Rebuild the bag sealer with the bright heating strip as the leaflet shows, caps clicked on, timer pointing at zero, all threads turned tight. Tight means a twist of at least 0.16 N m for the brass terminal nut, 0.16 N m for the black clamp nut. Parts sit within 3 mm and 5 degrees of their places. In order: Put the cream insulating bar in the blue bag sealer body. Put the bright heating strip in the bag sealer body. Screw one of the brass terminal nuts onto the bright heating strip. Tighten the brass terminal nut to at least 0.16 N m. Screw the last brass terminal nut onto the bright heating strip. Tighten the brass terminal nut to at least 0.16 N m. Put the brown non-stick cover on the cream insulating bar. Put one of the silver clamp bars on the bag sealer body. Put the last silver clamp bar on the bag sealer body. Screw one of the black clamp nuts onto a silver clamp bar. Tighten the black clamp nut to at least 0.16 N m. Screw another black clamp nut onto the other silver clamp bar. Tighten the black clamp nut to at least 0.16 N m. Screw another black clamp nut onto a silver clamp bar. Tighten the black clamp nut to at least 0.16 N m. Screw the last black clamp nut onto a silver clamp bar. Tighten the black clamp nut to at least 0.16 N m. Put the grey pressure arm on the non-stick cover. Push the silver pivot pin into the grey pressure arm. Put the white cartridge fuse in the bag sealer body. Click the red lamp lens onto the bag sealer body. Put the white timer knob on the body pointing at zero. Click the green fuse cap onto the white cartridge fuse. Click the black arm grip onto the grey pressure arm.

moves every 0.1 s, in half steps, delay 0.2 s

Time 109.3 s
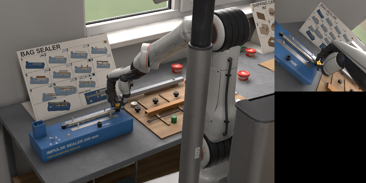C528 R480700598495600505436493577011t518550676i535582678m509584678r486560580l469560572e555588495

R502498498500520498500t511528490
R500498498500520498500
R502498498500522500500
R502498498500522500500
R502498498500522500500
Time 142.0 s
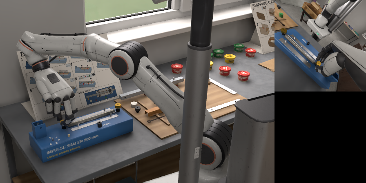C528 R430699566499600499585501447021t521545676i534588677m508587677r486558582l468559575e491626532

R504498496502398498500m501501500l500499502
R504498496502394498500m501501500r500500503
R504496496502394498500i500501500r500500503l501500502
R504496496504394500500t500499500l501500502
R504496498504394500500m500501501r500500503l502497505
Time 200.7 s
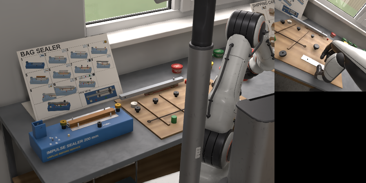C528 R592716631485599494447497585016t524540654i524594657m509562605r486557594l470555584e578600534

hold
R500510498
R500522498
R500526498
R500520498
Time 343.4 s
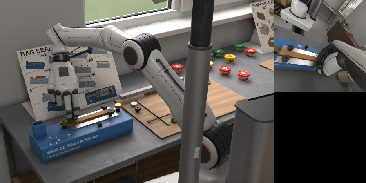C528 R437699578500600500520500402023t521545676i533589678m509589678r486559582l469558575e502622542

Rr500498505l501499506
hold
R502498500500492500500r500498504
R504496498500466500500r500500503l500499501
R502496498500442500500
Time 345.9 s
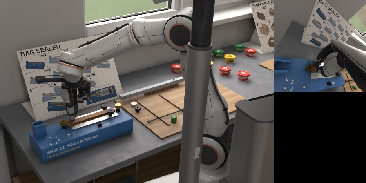C528 R437699577502600499471502596024t522544676i533589678m509589678r486557594l470555584e535590506

R504496500500450504500
R504496502500458504500
R504496502500464504500
R504498502498468504500
R504498502498468502500
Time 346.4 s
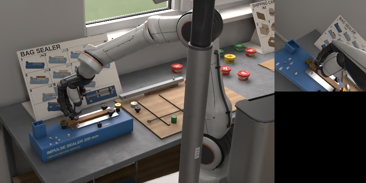C528 R437699577502600500426501568024t522544676i533589678m509590678r486557594l470555584e541589505

R502498502498468502500
R502498502498466502500
R502498502500464502500
R502496502500462502500
R502498500498458502500
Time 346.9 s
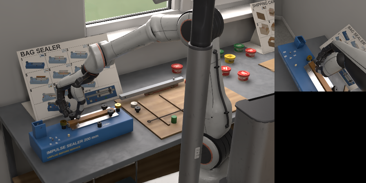C528 R437699577501600500410501544024t522544676i533589678m509589678r486557594l470555584e540590508

R502498502498450502500
R502498502498444502500
R502498502496438502500
R502498502496430500500
R502498504498418500500
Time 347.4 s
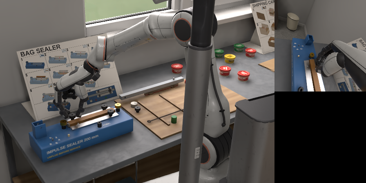C528 R437699577500600501400500493024t522544676i533589678m509590678r486557594l470555584e535592516

R502498502498410500500
R502500502496408498500
R500502502496406498500i500498500m500499500
R500502502496406498500t500503501i500494500m500495500
R500502502498408496500
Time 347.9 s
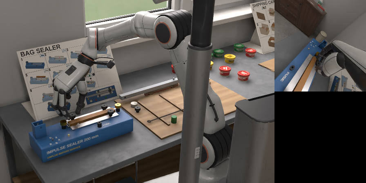C528 R437698578499600501432500427024t522544676i533589678m509589678r486557594l470555584e520604534

R500500500498434496500t500504500i500494500m500495500
R500500500498470496500t500506500i500499499m500501500
Rt500505499i499496499m500499500
Rt500510497i499493498m500496498r500501497l500501497
R504500498t501512496i498490497m500493497r500500496l501500496
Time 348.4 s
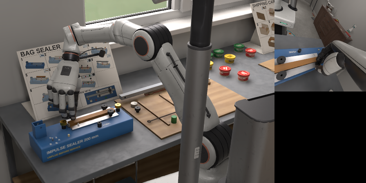C528 R437699578499600500483500402018t522547677i534586679m509586678r486557594l470555584e510614541

R504500498500524498500t501510496i499491497r500500496l501501496
R504500500500562500500t502512496r500500496l501501496
R506498500500586500500t503515496i498491498m500494498r500500496
R506498500502594502500r500500496l500501497
R506498498502596502500i498492497r499501496l500501497
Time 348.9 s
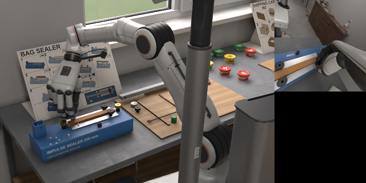C528 R437699578502600499447500415015t520548676i534584678m509584677r486557587l470557579e517607537

R506498498502598504500r499501496l500501497
R506500498502594504500
R506498496504588504500t504515496r500501497l500501497
R506498496504578502500
R504498496504566502500
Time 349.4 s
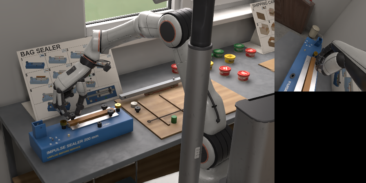C528 R437699578502600498402501478015t520548677i534584678m509584677r486558583l469558575e533594519

R504500496504556502500i498491497r500502498l500501499
R504500496502548502500
R504500496502542500500
R502500496502540500500r499502499
R502500496502536500500
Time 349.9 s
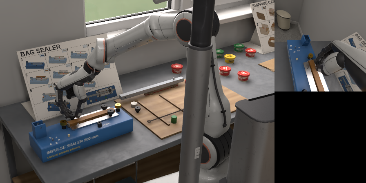C528 R437699578501600498406501533015t521548677i534585678m509584678r486560580l469560572e539590509

R502500496502534500500
R502500496502532500500
R502500496502534500500
R502500496502534500500t505514495m499494497
R502500496500536500500
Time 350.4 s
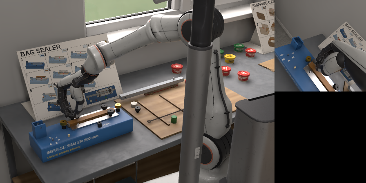C528 R438699578501600499424501565015t521548677i534585678m509584678r485561579l469560572e541589506

R500500496500540500500
R500500496500548498500
R500498496502556498500
R500498498502564498500
R500498498502576498500
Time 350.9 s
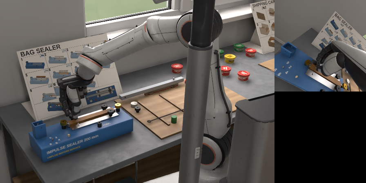C528 R438699578500600499457501590015t521548676i534585678m508584677r485561579l469560572e538590505

R498498498502586498500
R498498498502592498500
R498498500500592498500
R498498500500594498500
R498498500500596498500
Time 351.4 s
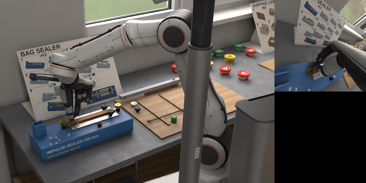C528 R437699577500600500527500596015t522548676i534585678m508583677r485561579l469560572e520596510

R498498502500598498500
R498500502498600498500
R500500504498600498500
R500498504498600500500
R502498504500602500500
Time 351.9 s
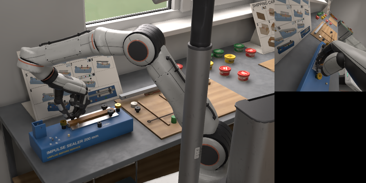C528 R437699577500600500593500537015t522548676i534585678m508583677r485561579l469560572e498612521

R502500504500604500500
R502500504498598500500
R504498504498590502500
R504498504498582502500
R504498504498576502500
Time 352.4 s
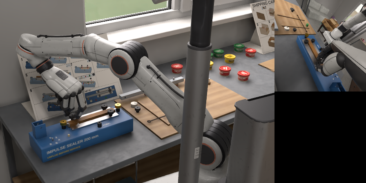C528 R436699577501600501585500447015t522548676i534585678m508583677r485561579l469560572e492627537

R506498504498572502500
R506498502500570502500t503514496i498490497m500495498
R506498502500564504500t502511498i499493498m500497499
R506496502500542504500t501504499i500498499m500499499
Rt501500500i500501500m500501500
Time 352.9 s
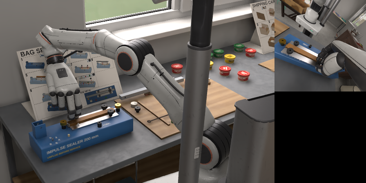C528 R436699578502600500532499405015t521548676i534585678m508583677r485561579l469560572e500623542

Rt501499500i500502500m500501500
R504498500t501498500i500502500m500501500
Rt501498500i500502500m500502500
hold
R502498500
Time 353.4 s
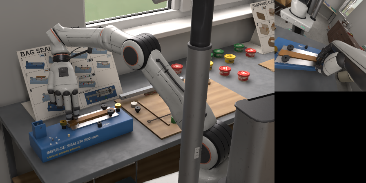C528 R437699578500600500520500402020t521545676i534587678m508586677r485561579l469560572e502622542

hold
Rt500501500
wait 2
R502496500500472500500r501500500l499500500
R502496500500442500500
R500498496500432500500
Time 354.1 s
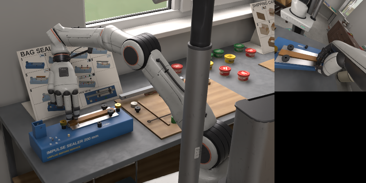C528 R437699578500600500528500404021t522545676i534588678m508587677r486561579l468560572e501623542

R502498496500432498500t500499500i500502500m500501500r500499502l501500502
R502500498500428498500r499499502
R500502496502422498500i500501500r499499505l502497504
R502502496502414498500t500499500m501501501r499498505l501498504
R504498496502406498500r500499503
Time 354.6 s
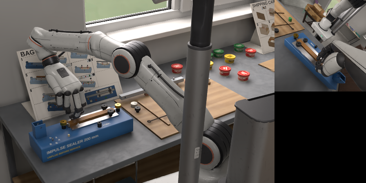C528 R436699578498600499582501442023t522545676i534590678m508588677r486560582l468559575e493627537

R504498496502398498500r500500503l500500502
R504496496502398498500m500501500r500500503l500500502
R504496496502398498500t500499500
R502496496502398500500r500500503l501500502
R502494496504400502500r500500503l501500502
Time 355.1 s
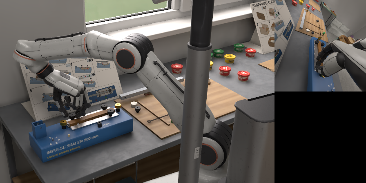C528 R437699578500600498595500531025t522544676i534590678m509590678r486559588l468557579e498612522

R504494498502402502500r500500503l501500502
R504494498502402502500r500500503l500500502
R504496498502404502500r500499502l500499502
R504496496502406502500r500499502
R506496496502408502500l501499501
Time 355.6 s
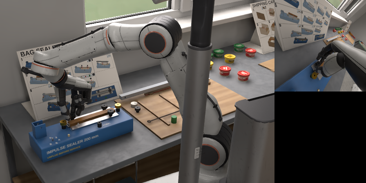C528 R437699578501600499532501595025t521543676i534590678m509590678r486559592l469557582e519596510

R506496498500410504500r500499501l501499501
R506496498500420504500r500499501
R504496500500428504500l501499501
R504496500500438504500
R504496502500448504500
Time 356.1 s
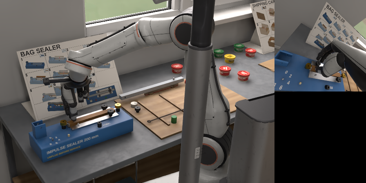C528 R437699577502600499450502587025t521543676i534590678m509590678r486557594l470555584e537590505

R504496502500458504500
R504496502500462504500
R504498502498466502500
R504498502498468502500
R502498502498468502500
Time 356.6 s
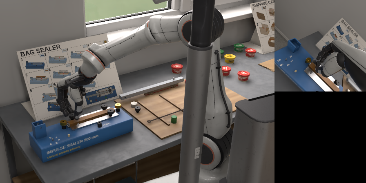C528 R438699577502600500423501564025t521543676i534590678m509590678r486557594l470555584e541589506

R502498502500468502500
R502498502500466502500
R502496502498462502500
R502496502498458502500
R502498500498454502500
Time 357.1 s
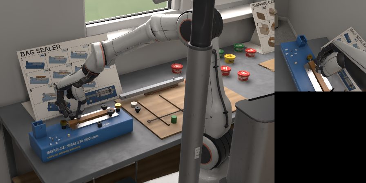C528 R437699577501600500405501532025t521543676i534590678m509590678r486557594l470555584e540590509

R502498502498448502500
R502498502498438502500
R502498502498430500500
R502498502498420500500
R500498502496414500500
